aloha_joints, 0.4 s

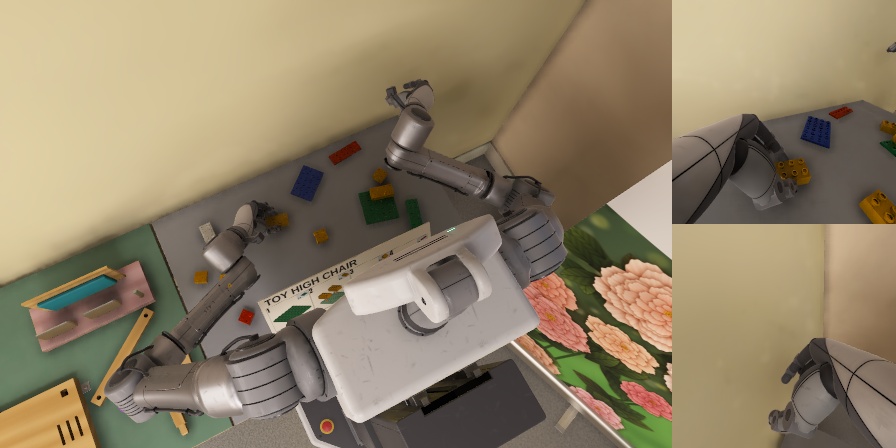R joints 13 38 -33 121 -14 -97 133, 602 -338 203, 67 12 -73, 17 -98 0, 26, tips 14 21 134, 16 80 135, 7 47 80, -11 43 71. L joints 17 47 -62 111 18 -29 79, 482 86 24, -15 -61 -78, -98 19 4, 14, tips 15 -30 133, 18 -70 135, 7 -48 68, -11 -47 60. Torso joints 813. Base. Camera 16 186 1335, 28 -18 -94, -45 -89 4
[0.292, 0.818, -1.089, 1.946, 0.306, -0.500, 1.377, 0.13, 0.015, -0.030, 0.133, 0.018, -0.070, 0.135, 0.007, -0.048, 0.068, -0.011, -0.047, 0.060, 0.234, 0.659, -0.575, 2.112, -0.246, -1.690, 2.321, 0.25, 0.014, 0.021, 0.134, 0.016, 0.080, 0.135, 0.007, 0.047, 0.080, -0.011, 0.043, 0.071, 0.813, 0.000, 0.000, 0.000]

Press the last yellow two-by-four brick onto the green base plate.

[0.289, 0.815, -1.088, 1.941, 0.304, -0.498, 1.376, 0.01, 0.021, -0.066, 0.118, 0.023, -0.035, 0.119, 0.007, -0.048, 0.068, -0.011, -0.046, 0.060, 0.234, 0.659, -0.575, 2.112, -0.246, -1.690, 2.321, 0.25, 0.014, 0.021, 0.134, 0.016, 0.080, 0.135, 0.007, 0.047, 0.080, -0.011, 0.043, 0.071, 0.813, 0.000, 0.000, 0.000]
